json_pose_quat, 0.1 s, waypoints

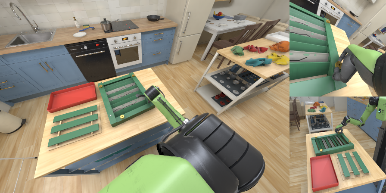R 454 -327 52, 0 0 -100, 75 -66 0, 10, tips 18 30 106, 18 64 108, 6 44 71, -10 41 64. Base. Head -35 52. Camera 112 -43 650, 51 -35 -79, -57 -82 0
{"arm": {"position": [0.454, -0.327, 0.052], "rotation": [0.000, 0.910, 0.414, -0.001], "gripper": 0.010, "thumb": [0.018, 0.030, 0.106], "index": [0.018, 0.064, 0.108], "middle": [0.006, 0.044, 0.071], "ring": [-0.010, 0.041, 0.064]}, "base": [0.000, 0.000, 0.000], "head": [-0.609, 0.906]}

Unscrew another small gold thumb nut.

{"arm": {"position": [0.453, -0.328, 0.052], "rotation": [0.000, 0.913, 0.408, -0.002], "gripper": 0.000, "thumb": [0.013, 0.036, 0.104], "index": [0.023, 0.058, 0.106], "middle": [0.006, 0.044, 0.070]}, "head": [-0.608, 0.906]}
